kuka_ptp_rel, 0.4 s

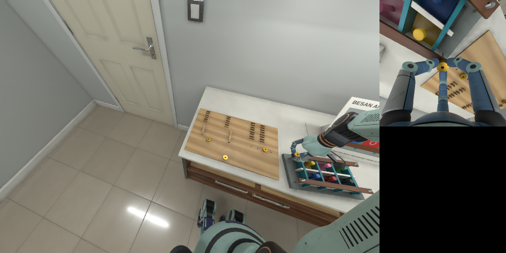R joints 23 24 108 5 39 -131, 414 -188 885, 1 -1 -100, -24 97 -1, 18, tips 0 -17 145, 14 9 146, -14 9 146. Torso joints 239. Base. Head 19 58. Camera 40 233 1473, 51 18 -84, 33 -94 0

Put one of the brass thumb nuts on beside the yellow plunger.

PTP_REL {A1 -0.08, A2 0.11, A3 -0.15, A4 -0.22, A5 0.04, A6 47.71}
GRIP(2.9)
